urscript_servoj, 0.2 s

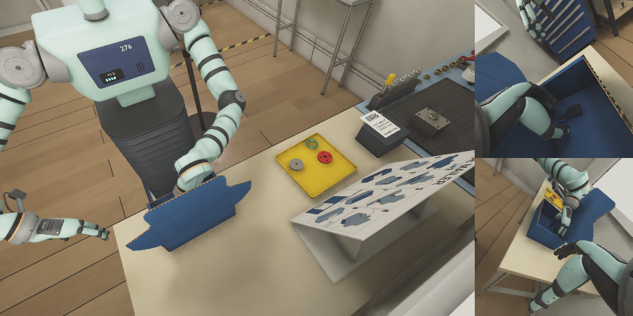R joints 41 56 -16 100 114 -95 -5, 511 -255 900, 0 0 -100, 41 91 0, 81, tips 12 -11 103, 18 89 104, 3 90 105. L joints 63 18 -42 75 81 -78 5, 561 -43 827, 0 1 -100, -39 92 0, 42, tips 13 -12 104, 18 -67 105, 4 -67 105. Torso joints 208. Base. Camera 859 9 1463, -52 26 -81, 49 87 -4
servoj([0.7089, 0.9818, -0.2708, 1.7432, 1.9907, -1.6551, -0.0922]) # right
rq_move(0) # right
set_thumb([0.012, -0.011, 0.103]) # right
set_index([0.018, 0.089, 0.104]) # right
set_middle([0.003, 0.090, 0.105]) # right
servoj([1.1054, 0.3216, -0.7332, 1.3013, 1.4106, -1.3599, 0.0880]) # left
rq_move(122) # left
set_thumb([0.013, -0.012, 0.104]) # left
set_index([0.018, -0.067, 0.105]) # left
set_middle([0.004, -0.067, 0.105]) # left
set_torso([0.208])
set_base([0.000, 0.000, 0.0000])

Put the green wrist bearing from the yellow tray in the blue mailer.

servoj([0.7092, 0.9818, -0.2716, 1.7448, 1.9895, -1.6549, -0.0904]) # right
set_thumb([0.012, -0.010, 0.104]) # right
servoj([1.1088, 0.4252, -0.7185, 1.4905, 1.4227, -1.4591, 0.3260]) # left
rq_move(64) # left
set_thumb([0.013, -0.003, 0.104]) # left
set_index([0.018, -0.075, 0.106]) # left
set_middle([0.004, -0.076, 0.105]) # left
set_base([0.000, 0.000, -0.0001])
